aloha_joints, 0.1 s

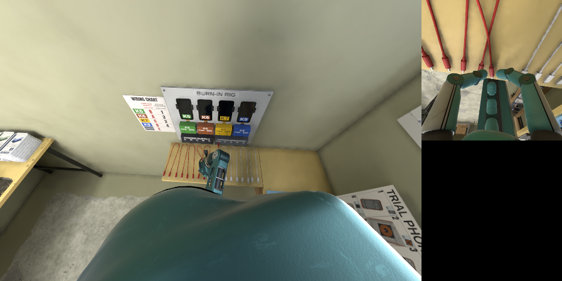R joints 43 3 94 37 -97 108, 335 -156 35, -15 7 -99, -79 -61 8, 20, tips 0 -18 152, 16 9 152, -16 9 152. Torso joints 774. Base. Head -30 57. Camera 90 -35 855, 47 -27 -84, -49 -87 0
[0.743, 0.052, 1.647, 0.638, -1.685, 1.877, 0.14, 0.000, -0.018, 0.152, 0.016, 0.009, 0.152, -0.016, 0.009, 0.152, 0.774, 0.000, 0.000, 0.000, -0.516, 1.001]

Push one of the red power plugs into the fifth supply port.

[0.738, 0.064, 1.592, 0.636, -1.690, 1.795, 0.14, 0.000, -0.018, 0.152, 0.016, 0.010, 0.152, -0.016, 0.009, 0.152, 0.774, 0.000, 0.000, 0.000, -0.515, 1.000]
